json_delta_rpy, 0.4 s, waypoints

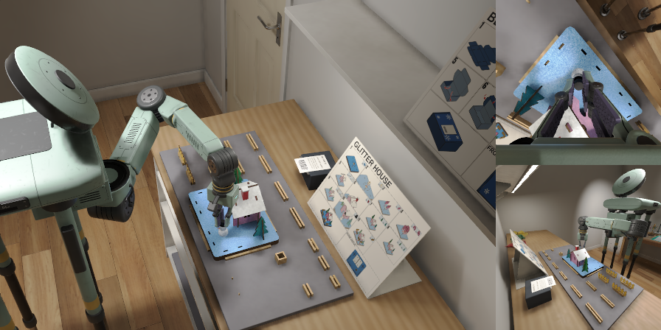R 544 -71 107, -1 0 -100, -71 70 0, 13. Base. Camera 173 -1180 1405, 28 69 -67, 93 -36 2

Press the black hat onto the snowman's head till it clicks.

{"arm": {"position": {"x": 0.0, "y": -0.1, "z": -6.6}, "rotation": {"roll": -0.1, "pitch": -0.1, "yaw": 0.5}, "grip": 0.06}}
